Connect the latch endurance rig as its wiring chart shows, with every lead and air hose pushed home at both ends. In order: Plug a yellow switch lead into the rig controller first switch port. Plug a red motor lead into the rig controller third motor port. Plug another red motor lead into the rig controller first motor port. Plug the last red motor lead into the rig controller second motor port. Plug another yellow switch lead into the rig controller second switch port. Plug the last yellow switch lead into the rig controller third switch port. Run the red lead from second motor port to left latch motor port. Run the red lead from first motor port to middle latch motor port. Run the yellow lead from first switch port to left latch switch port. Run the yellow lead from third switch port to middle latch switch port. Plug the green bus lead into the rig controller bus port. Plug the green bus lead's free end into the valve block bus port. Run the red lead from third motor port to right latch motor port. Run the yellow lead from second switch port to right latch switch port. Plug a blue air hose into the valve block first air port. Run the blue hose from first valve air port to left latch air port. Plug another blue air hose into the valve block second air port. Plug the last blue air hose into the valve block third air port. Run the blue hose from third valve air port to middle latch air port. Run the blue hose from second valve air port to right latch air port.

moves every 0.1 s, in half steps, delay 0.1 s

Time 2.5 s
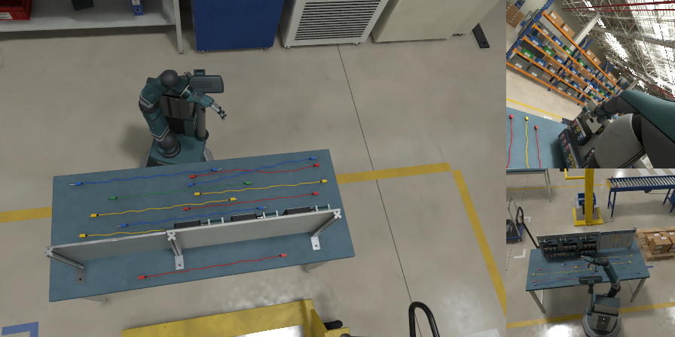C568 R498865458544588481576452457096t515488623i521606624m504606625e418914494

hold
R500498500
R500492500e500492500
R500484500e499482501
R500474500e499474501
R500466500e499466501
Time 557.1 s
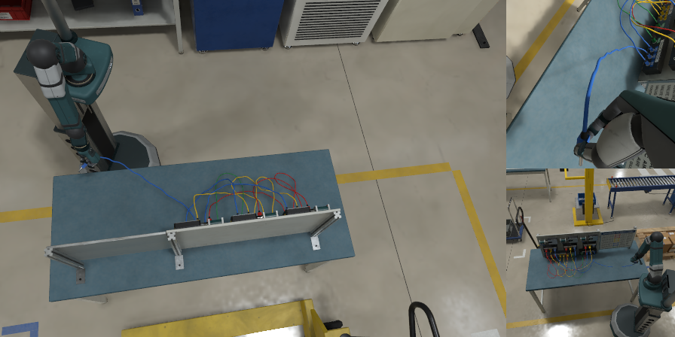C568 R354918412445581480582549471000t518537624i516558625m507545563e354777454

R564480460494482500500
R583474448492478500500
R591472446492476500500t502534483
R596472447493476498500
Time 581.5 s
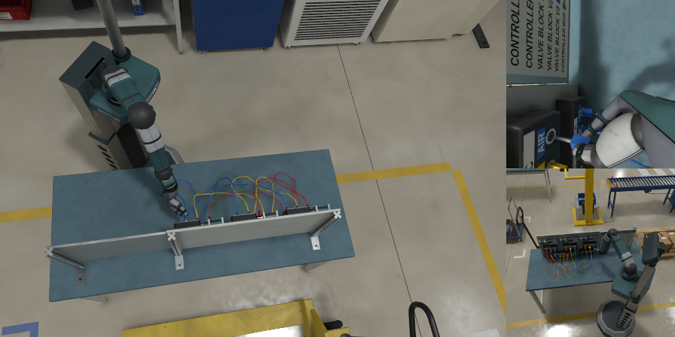C568 R470932361572529437459591494002t519534624i517558626m507545563e434806417

hold
hold
hold
hold
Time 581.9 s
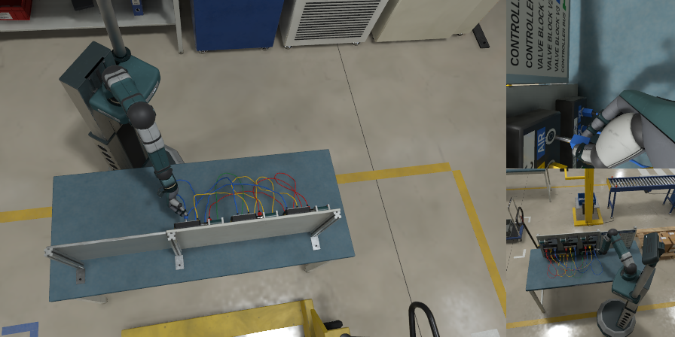C568 R470932361572529437459591494002t519534624i517558626m507545563e434806417

hold
hold
hold
hold
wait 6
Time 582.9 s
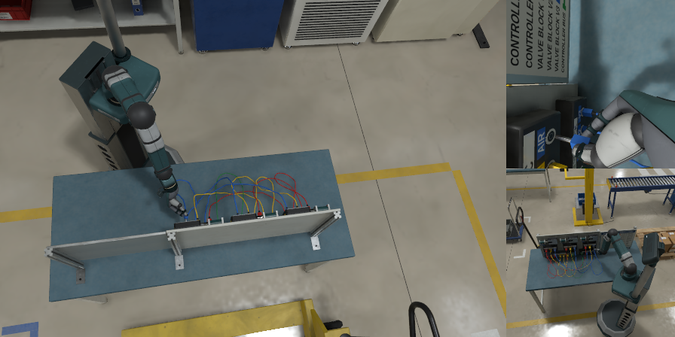C568 R470932361572529437459591494002t519534624i517558626m507545563e434806417

hold
Rt500515495
hold
hold
hold
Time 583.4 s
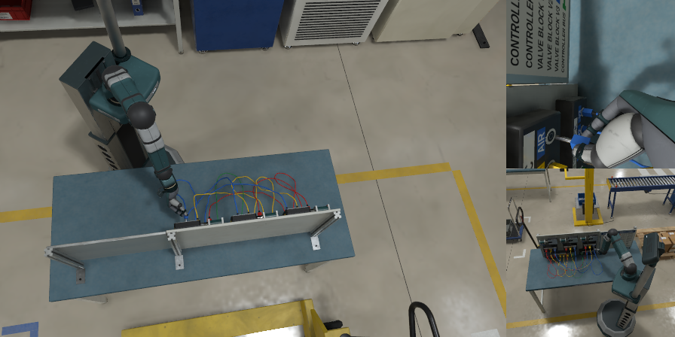C568 R470932361572529437459591494002t518534624i517558626m507545563e434806417

hold
hold
hold
hold
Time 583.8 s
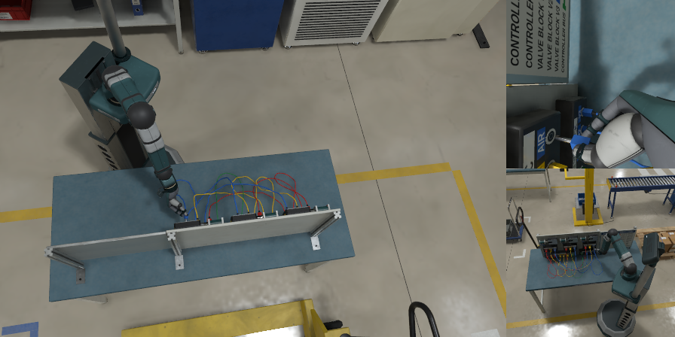C568 R470932361572529437459591494002t518534624i517558626m507545563e434806417

hold
hold
hold
hold
hold
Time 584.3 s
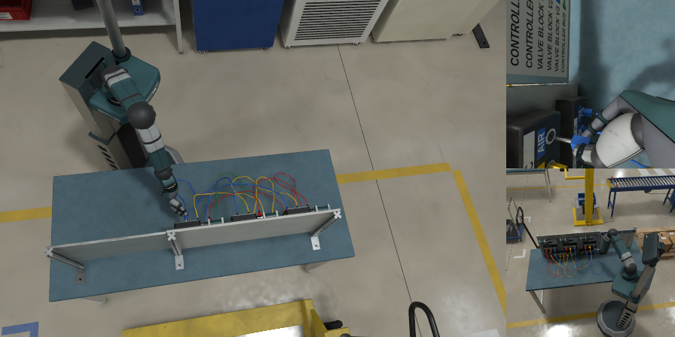C568 R470932361572529437459591494002t518534624i517558626m507545563e434806417

hold
hold
hold
hold
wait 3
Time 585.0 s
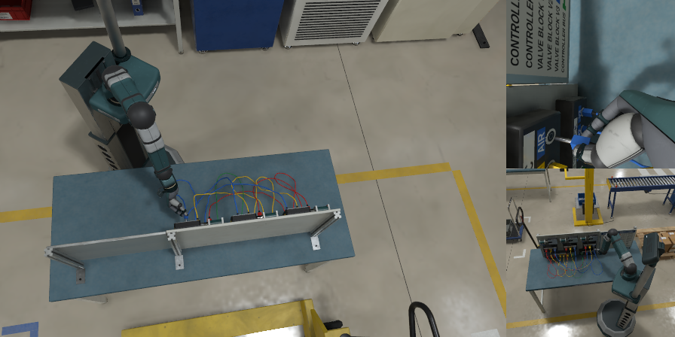C568 R470932361572529437459591494002t518534624i517558626m507545563e434806417

hold
hold
Rt502515495i501484494
hold
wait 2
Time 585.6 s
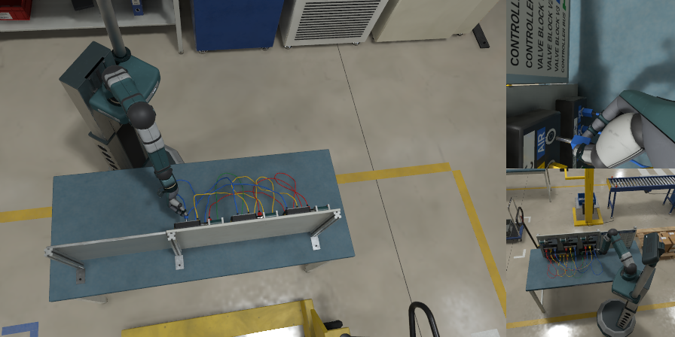C568 R470932361572529437459591494002t518534624i516558626m507545563e434806417

hold
hold
hold
hold
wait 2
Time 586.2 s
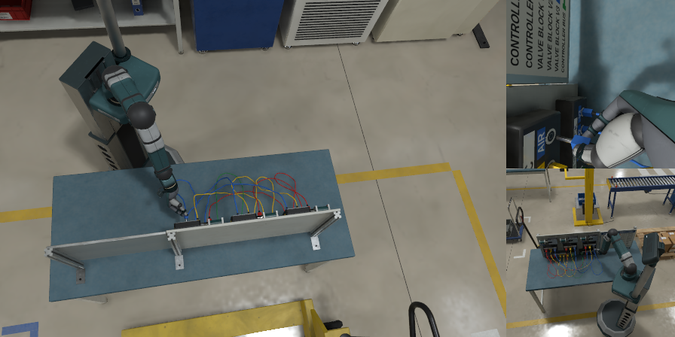C568 R470932361572529437459591494002t518534624i516558626m507545563e434806417

hold
hold
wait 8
Rt500515495
hold
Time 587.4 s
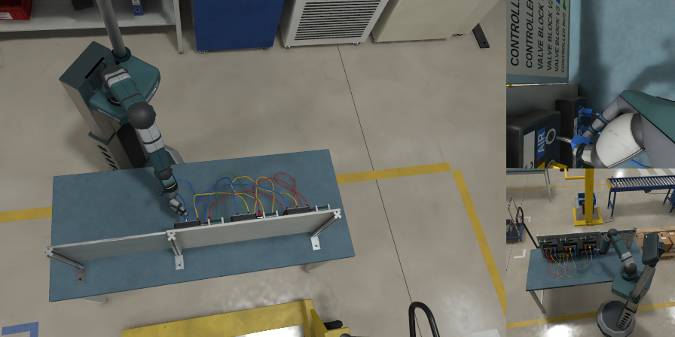C568 R470932361572529437459591494002t519534624i516558626m507545563e434806417

hold
hold
hold
hold
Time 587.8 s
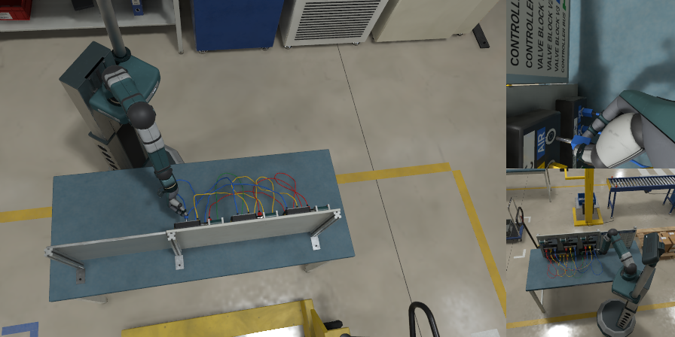C568 R470932361572529437459591494002t518535624i516558626m507545563e434806417

hold
hold
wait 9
R500500500499500499500
R502502493496504496500
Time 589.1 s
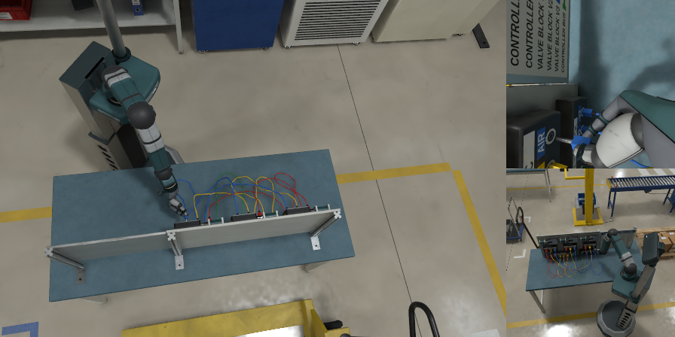C568 R470932361572529437459591494002t518535624i516558626m507545563e434806417

R502504485495506491500
R504504480496506493500
R504502483
hold
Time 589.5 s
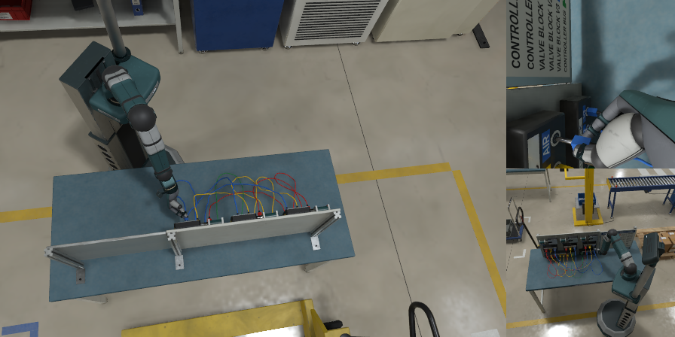C568 R470932358571524434463592493002t517535624i516558626m507545563e435809416

hold
hold
hold
hold
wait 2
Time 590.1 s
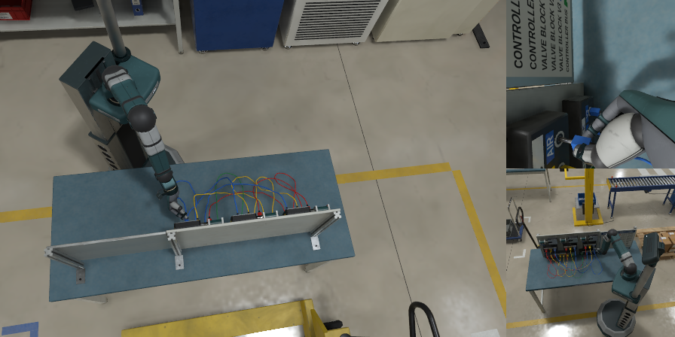C568 R470932357571523434463592493002t517535624i516558626m507545563e434809416

hold
R500500492
R502500485
R502498482501502501500
R504494480504502502500t501516494i504482492
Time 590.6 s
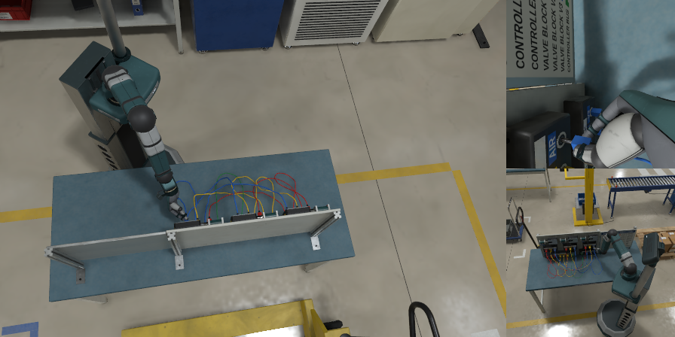C568 R470932355571524434462592493002t517535624i516558626m507545563e434809415

R505496482503502500500t502520492i504478490
Rt503523491i505475488
Rt503526489i503472486
Rt504530486i504470484
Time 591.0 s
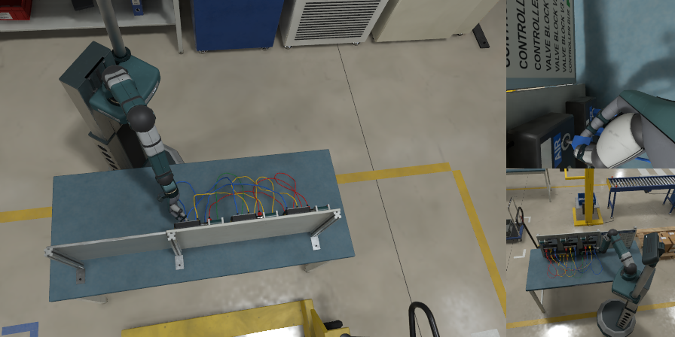C568 R471932354570526433462592495002t516535624i518557625m507545563e434809415

R502498496t505533484i507468482
hold
hold
R501500499
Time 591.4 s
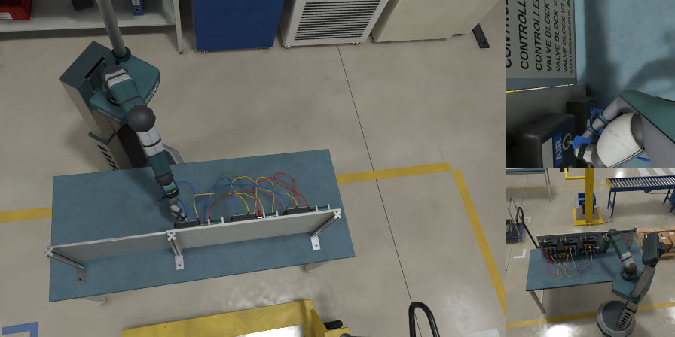C568 R470932353570525433462592495001t516535624i516557625m507545563e434809415

R501500501t504523490i505476489
Rt501508497i501492497
R500500500t500499500i500501500
Rt500497500i500503500
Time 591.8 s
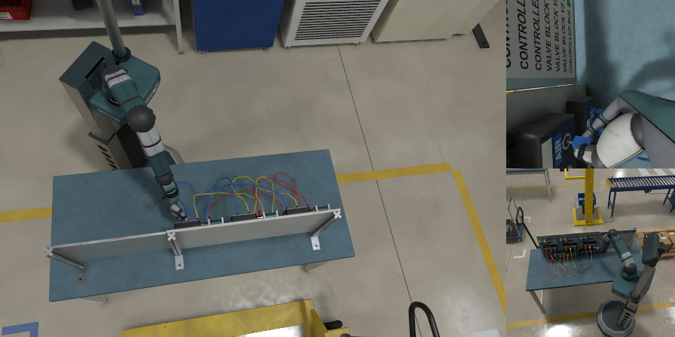C568 R471932353570525433462592495002t516534624i516558625m507545563e434809415

Rt500495500i500504500
Rt499491500i499509500m500498503
Rt499493500m500499503
Rm499499507
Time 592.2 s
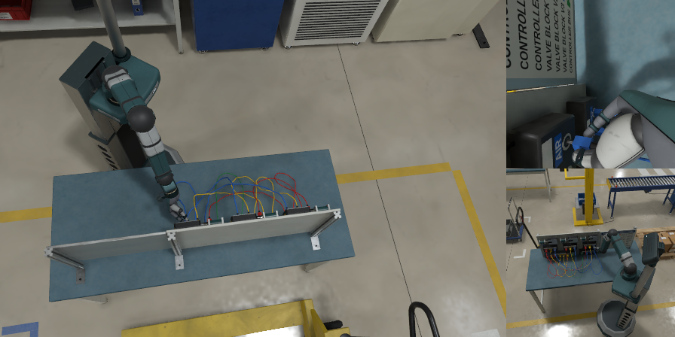C568 R471932353570525433462592495012t515527624i515566625m507544564e434809415

Ri500501500
hold
R500500503m500500502
R496504517499500499500m500500502
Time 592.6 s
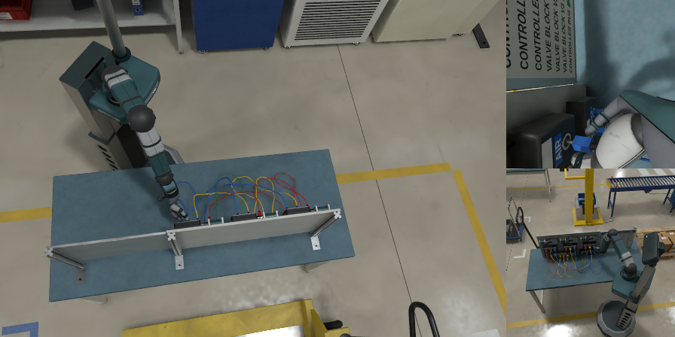C568 R471932354570525433462592495016t515525624i515569625m506543570e434809415

R495508527t500504501i500495500m500500504
R498502521499500499500
R502494509t500504500i500494500
R503494503500500500500t500505500i500494500
